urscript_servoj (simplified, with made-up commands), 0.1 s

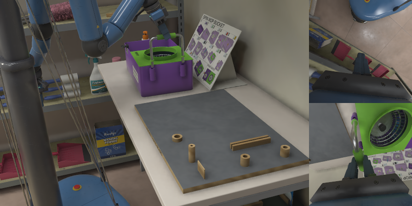R joints -11 1 126 -14 -108 28, 471 -191 1078, 35 -17 -92, 41 91 -1, 20. L joints 92 -8 60 0 -52 0, 73 432 671, 0 0 -100, -100 -3 0, 0. Torso joints 820. Base. Camera -473 -1397 1487, 52 74 -43, 80 -60 -6
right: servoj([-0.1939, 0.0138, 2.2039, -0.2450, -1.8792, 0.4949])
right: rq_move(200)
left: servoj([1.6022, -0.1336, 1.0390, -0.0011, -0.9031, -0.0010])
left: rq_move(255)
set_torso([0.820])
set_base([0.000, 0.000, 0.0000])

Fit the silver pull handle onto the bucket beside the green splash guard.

right: servoj([-0.1955, -0.0032, 2.1864, -0.2431, -1.8460, 0.5049])
right: rq_move(255)
set_base([0.000, 0.000, 0.0004])
